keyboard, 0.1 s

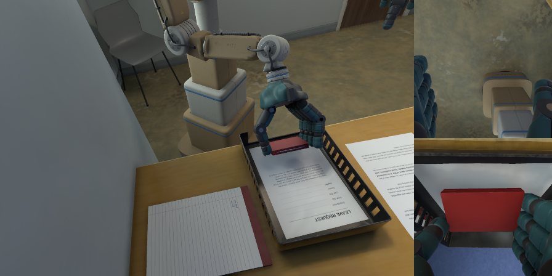R 166 524 434, 10 78 -62, 99 0 16, 104, tips 0 -67 180, 43 64 183, 14 64 183, -14 64 183, -43 64 183. L 615 375 866, 0 100 0, -58 0 -81, 156, tips 0 97 180, 43 -93 183, 14 -93 183, -14 -93 183, -43 -93 183. Camera 598, -11 73 67, 99 14 0

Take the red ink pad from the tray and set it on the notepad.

R> a9 r10 s4 i3 e1 x15 thumb 0 5 -1 index 0 -2 0 middle 0 -2 0 ring 0 -2 0 little 0 -2 0
